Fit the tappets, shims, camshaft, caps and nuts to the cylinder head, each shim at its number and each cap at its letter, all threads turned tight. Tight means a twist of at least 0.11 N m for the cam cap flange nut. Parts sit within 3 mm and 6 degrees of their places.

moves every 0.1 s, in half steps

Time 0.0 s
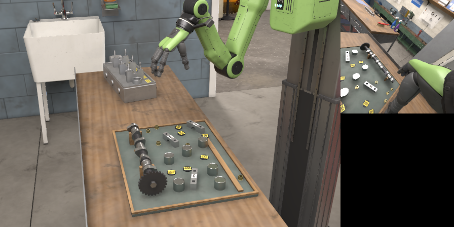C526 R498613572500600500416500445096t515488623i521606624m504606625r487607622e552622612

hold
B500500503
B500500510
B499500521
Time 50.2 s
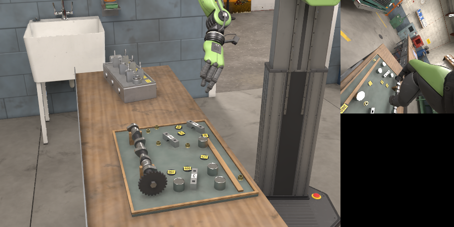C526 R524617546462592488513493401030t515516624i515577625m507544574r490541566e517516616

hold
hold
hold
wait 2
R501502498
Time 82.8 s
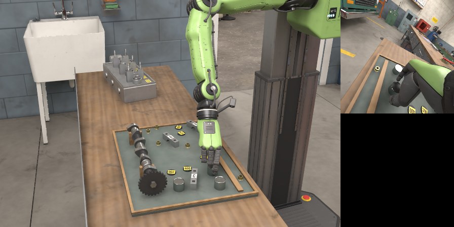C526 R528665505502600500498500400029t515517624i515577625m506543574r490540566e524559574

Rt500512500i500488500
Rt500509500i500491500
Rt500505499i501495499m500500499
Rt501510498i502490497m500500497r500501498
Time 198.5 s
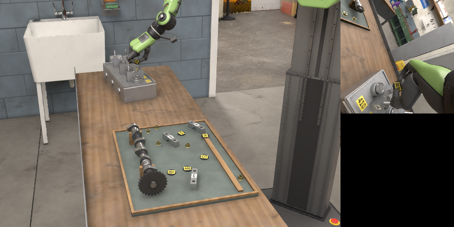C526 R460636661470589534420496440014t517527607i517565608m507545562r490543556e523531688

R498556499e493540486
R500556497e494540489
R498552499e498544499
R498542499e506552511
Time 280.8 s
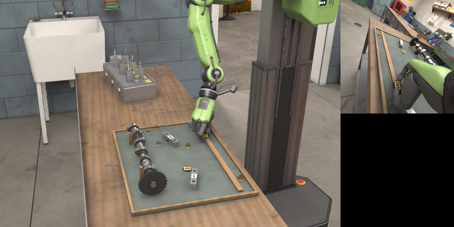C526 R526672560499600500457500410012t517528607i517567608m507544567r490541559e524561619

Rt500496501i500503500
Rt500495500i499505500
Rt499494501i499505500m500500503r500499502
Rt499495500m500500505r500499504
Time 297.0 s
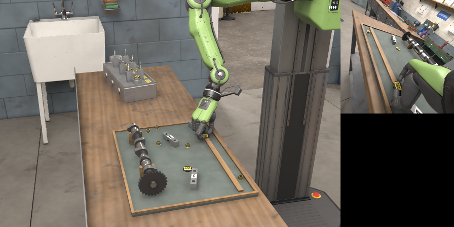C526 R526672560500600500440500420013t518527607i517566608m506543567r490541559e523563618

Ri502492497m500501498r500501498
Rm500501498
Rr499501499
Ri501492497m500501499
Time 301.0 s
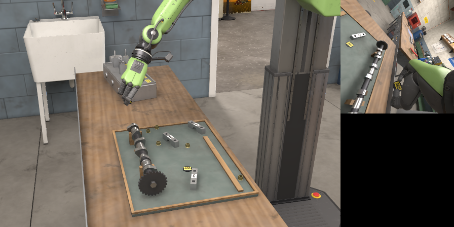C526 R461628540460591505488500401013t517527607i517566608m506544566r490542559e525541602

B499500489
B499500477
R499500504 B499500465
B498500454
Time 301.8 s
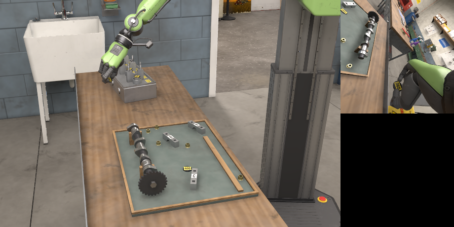C526 R438628595462591516462500407013t517527607i517566608m506544566r490541559e517541634

R502498501 B497500421
B497500420
B497500420
B497500422
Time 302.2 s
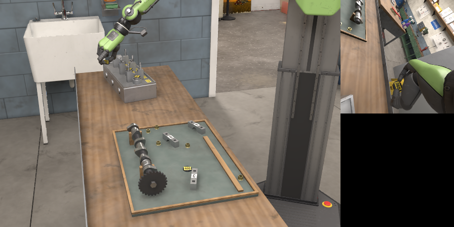C526 R430628647467591524441500419013t517527607i517566608m506544566r490541559e516541666

B497501426
B498501431
B498501438
B498501445
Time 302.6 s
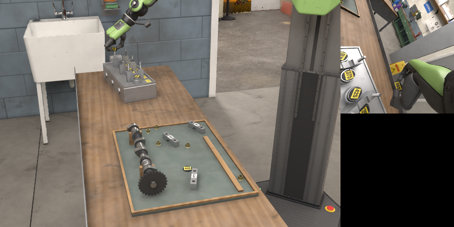C526 R433628687472591529428500431013t517527607i517566608m506544566r490541559e521541694

B498501455
R501498496 B499500466
B499500478
B500500489
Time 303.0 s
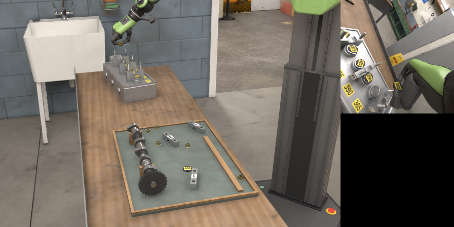C526 R438628710475591532421500439013t517527607i517566608m506544566r490541559e526541707

R500500494
hold
hold
hold
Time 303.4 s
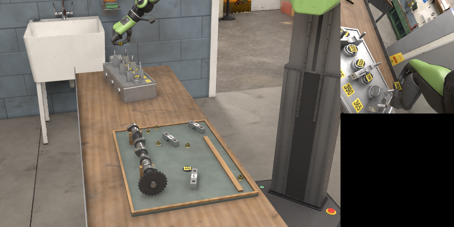C526 R438628710475591532421500439013t517527607i517566608m506544566r490541559e526541708

hold
R502498501498500499500
R505498504498498496500
R506496505497496495500
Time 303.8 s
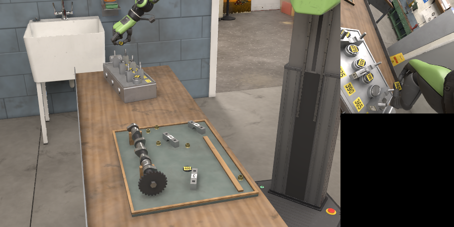C526 R438628710477592531421501438013t517527607i517566608m506544566r490541559e526541708

hold
R503498503498500499500
hold
hold
hold
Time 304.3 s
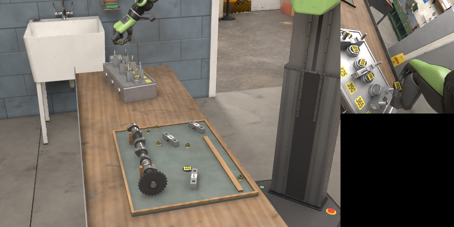C526 R439628711478593530422501438013t517527607i517566608m506544566r490541559e527541708

R500504500
R500518500e500520500
R500536500e500536500
R498550499e502546501
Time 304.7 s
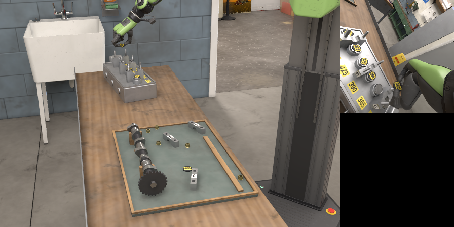C526 R439631711478593530422501438013t517527607i517566608m506544566r490541559e527545708

R498556499e502548501
R498554499e502546501
R497550500e502546501
R497548500e500546500
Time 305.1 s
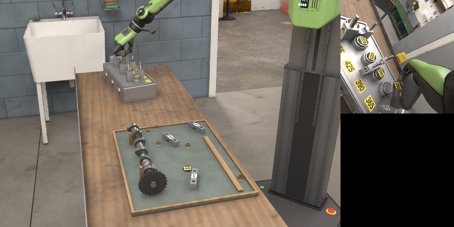C526 R439642711477592531421501438013t517527607i517566608m506544566r490541559e527556708

R497540500e498544499
R496524502e498532496
hold
R501498498
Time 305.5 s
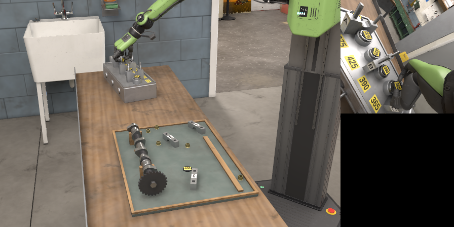C526 R438649711478593530422501438013t517527607i517566608m506544566r490541559e527562708

hold
hold
hold
R501504498502500501500
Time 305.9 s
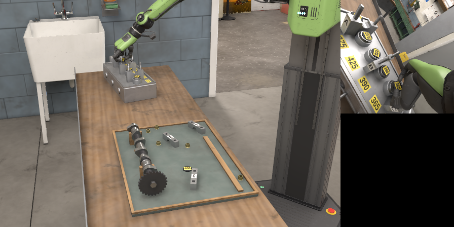C526 R439648711478593530422501438013t517527607i517566608m506544566r490541559e527562708

R503508500503498505500
R503508500503500505500
R503506500502504504500
hold
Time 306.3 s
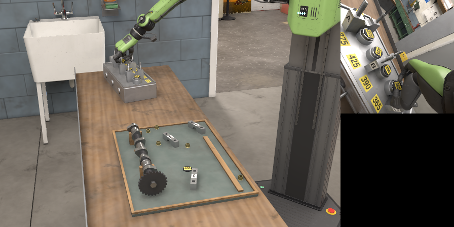C526 R439650711475591532421500438013t517527607i517566608m506544566r490541559e527563709

hold
R501498498500498500500
R503498497500496497500
hold
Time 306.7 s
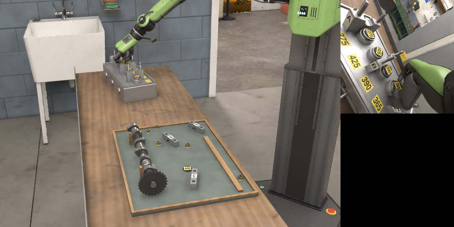C526 R439650711475592532422500438013t517527607i517566608m506544566r490541559e527563709

Rt500501499i501497499m500500501
Ri500499500
Rt500499500i500501500m500500499
Rt500497500i500502500m500500499
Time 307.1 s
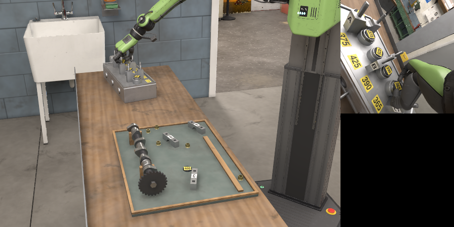C526 R439650711476592531422501437013t517527606i517566609m506544566r490541559e527562709

Rt500495501i500504499
Rt499496500i499505499m500500503r500499502
Rt500498500m500500506r500499505
Rm500500506r500499505
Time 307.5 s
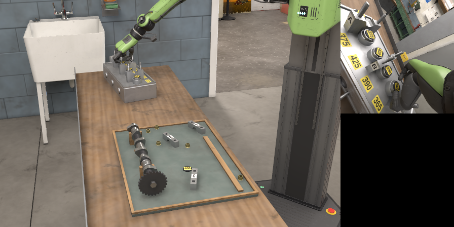C526 R439650710476592531422501437020t516522607i517571607m506544568r490541561e527562709

Rm500500505r500500505
Rm500500503
hold
Rm500500501
hold
Rm500500501
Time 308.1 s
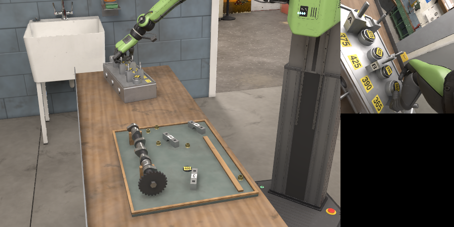C526 R439650710476592531422501437020t517522607i517572607m506544574r490541566e527562709

R500490500e502492501
R500476500e502476501
R501458498e500464500
R504446498e500454500
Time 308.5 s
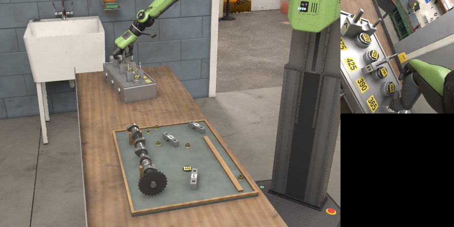C526 R439644710476592531422501437020t517522607i517572607m506544574r490541566e527558709

R504442498e498452499
R503446500e500454500
R504452501e502456501
R506456500e502456501
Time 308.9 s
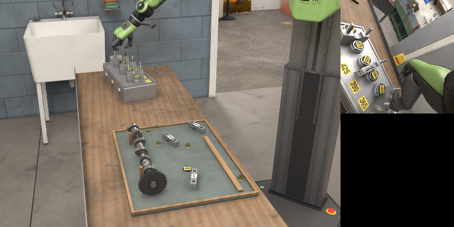C526 R439634711476592531422501437020t517522607i517572607m506544574r490541566e527548709

R506462500e502458504
R504478498e502474504
hold
hold
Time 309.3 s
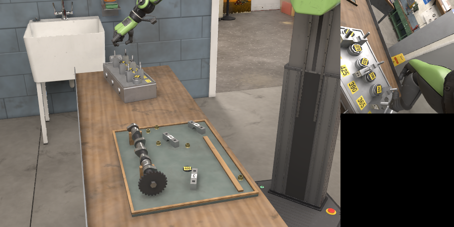C526 R439630710476592531422501437020t517522607i517572607m506544574r490541566e527542709

hold
hold
hold
B501500503
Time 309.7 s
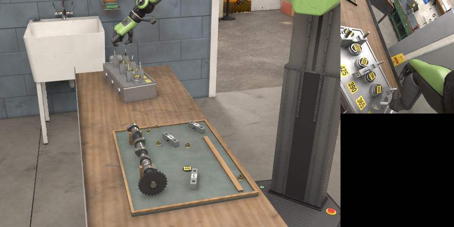C526 R439630710476592531422501437020t517522607i517572607m506544574r490541566e527542709

B503500511
B505500523
R498500496500500500500 B508500534
R498500493 B510500544
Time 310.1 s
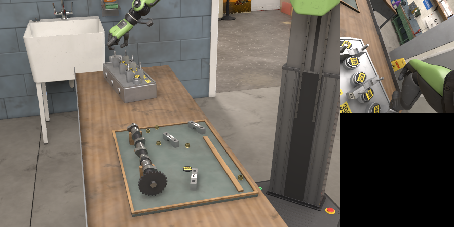C526 R434630693473592529427500432021t517522607i517572607m506544574r490541566e523542700

R501498493 B512501553
R500498494 B514501561
B516501567
R500500497 B517501572
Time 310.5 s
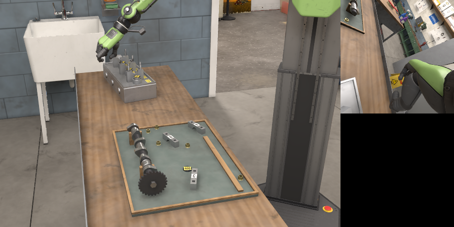C526 R428630647468592524441500419020t517522607i517572607m506544574r490541566e514542673

B518501577
R503498497 B519501580
B519502581
B519502582
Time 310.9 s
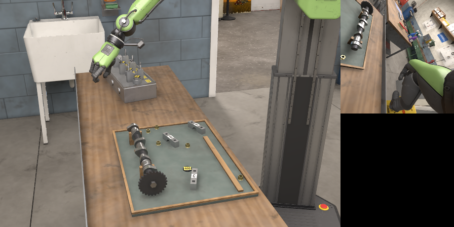C526 R431630596464592517459501409020t517522607i517572607m506544574r490541566e510542635

B519502579
B518501575
B517501571
B515501565
